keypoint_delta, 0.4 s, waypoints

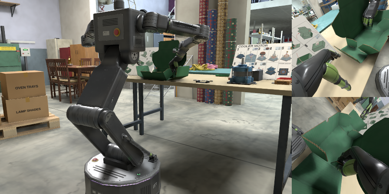R 223 140 1756, 13 99 -3, -71 12 69, 0, tips 16 39 123, 23 52 124, 3 50 123, -12 51 120, -23 48 108. L -111 78 1992, 7 95 -30, -96 -2 -29, 96, tips 15 12 123, 21 -103 125, 4 -106 125, -13 -107 122, -28 -105 102. Base. Camera 968, 0 18 98, 100 1 0

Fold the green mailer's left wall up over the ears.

R502512500498500492498501492t504533483i497485492m501493497r500499500l495501500 L487541466563497464526486536t500500500i500497499m500500501r500500500l500501501 B500500500
